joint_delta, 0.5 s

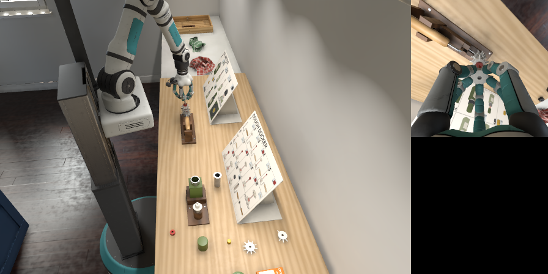R joints -38 31 123 0 26 -20, 396 267 163, 0 0 -100, 54 84 0, 30, tips 0 -22 147, 22 -7 146, 13 18 146, -14 19 147, -21 -7 146. Torso joints 872. Base. Camera 72 -1038 1059, 24 70 -67, 94 -34 -2

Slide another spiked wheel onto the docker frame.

R501545490501464498485t500507496i491503495m495492496r506492495l508502497 B500500500
